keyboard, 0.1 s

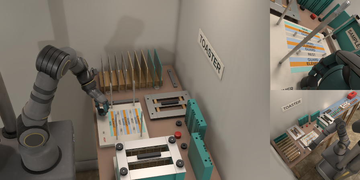R -141 957 974, -2 100 -1, 76 1 -65, 21, tips 13 22 105, 18 55 105, 3 55 106. Base. Camera 1009, 0 65 76, 100 0 0

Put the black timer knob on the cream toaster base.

> d1 f1 x15
